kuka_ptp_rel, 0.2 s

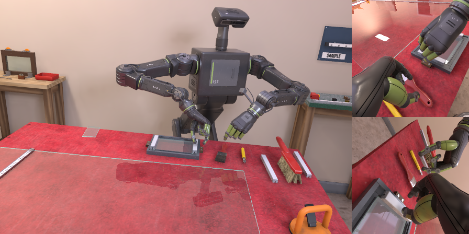R joints 63 77 -78 128 61 -40 -18, 430 -240 46, 42 -16 -89, 37 93 0, 13, tips 15 27 124, 15 67 125, 7 43 70, -10 40 61, -22 40 56. L joints 74 17 -80 86 90 -52 18, 451 -114 72, -36 -25 -90, -59 81 1, 18, tips 15 -24 125, 15 -70 125, 6 -43 75, -10 -40 66, -21 -39 60. Torso joints 350. Base. Camera 1535 -699 593, -90 28 -35, 27 96 7

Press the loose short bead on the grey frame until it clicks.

R: PTP_REL {A1 -1.24, A2 -1.00, A3 -0.45, A4 -0.90, A5 -2.02, A6 0.86, A7 0.84}
R: GRIP(13.2)
R: SET_index({index_x 0.2, index_y 1.2, index_z 0.0})
R: SET_middle({middle_x 0.1, middle_y -0.8, middle_z 1.8})
R: SET_little({little_x -0.7, little_y 0.3, little_z 1.0})
L: PTP_REL {A1 -0.01, A2 -0.10, A3 0.00, A4 -0.19, A5 0.06, A6 -0.03, A7 -0.10}
